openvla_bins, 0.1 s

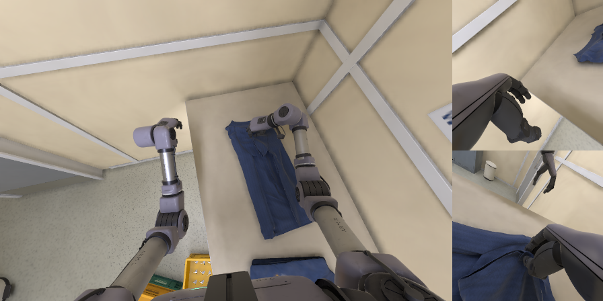R 152 -78 791, 4 37 93, -98 -17 11, 0, tips 16 51 119, 22 62 126, 5 59 125, -11 53 122, -30 55 110. L -244 -84 750, 1 31 95, -16 94 -31, 58, tips 15 -10 124, 24 -83 125, 5 -83 125, -14 -83 122, -36 -84 110. Base. Camera 802, 0 -36 -93

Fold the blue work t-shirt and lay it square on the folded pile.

124 128 131 128 128 128 0 128 128 128 128 128 128 128 128 128 128 128 128 128 128 128 128 128 128 128 128 128 154 128 128 128 128 128 128 128 128 128 128 128 128 128 128 128 128 128 128
